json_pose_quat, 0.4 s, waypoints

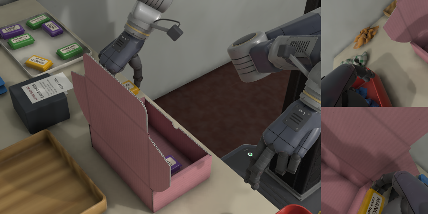R 529 -120 132, 0 0 -100, 100 0 0, 64, tips 15 7 125, 24 86 125, 7 86 125, -10 43 56, -22 41 51. L 460 280 183, 0 0 -100, -100 0 0, 96, tips 15 12 123, 23 -106 124, 6 -106 125, -10 -40 66, -22 -39 60. Base. Camera 979 612 846, -45 -59 -67, -79 61 0
{"right": {"position": [0.529, -0.120, 0.132], "rotation": [0.001, 0.707, 0.707, -0.002], "gripper": 0.064, "thumb": [0.015, 0.007, 0.125], "index": [0.024, 0.086, 0.125], "middle": [0.007, 0.086, 0.125], "ring": [-0.010, 0.043, 0.056], "little": [-0.022, 0.041, 0.051]}, "left": {"position": [0.460, 0.280, 0.183], "rotation": [0.000, 0.707, -0.707, -0.002], "gripper": 0.096, "thumb": [0.015, 0.012, 0.123], "index": [0.023, -0.106, 0.124], "middle": [0.006, -0.106, 0.125], "ring": [-0.010, -0.040, 0.066], "little": [-0.022, -0.039, 0.060]}, "base": [0.000, 0.000, 0.000]}

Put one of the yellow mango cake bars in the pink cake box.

{"right": {"position": [0.535, -0.051, 0.069], "rotation": [0.000, 0.706, 0.708, 0.000], "gripper": 0.049, "thumb": [0.016, 0.019, 0.124], "index": [0.024, 0.079, 0.125], "middle": [0.007, 0.079, 0.124], "ring": [-0.011, 0.044, 0.055], "little": [-0.021, 0.041, 0.052]}, "left": {"little": [-0.021, -0.039, 0.061]}}
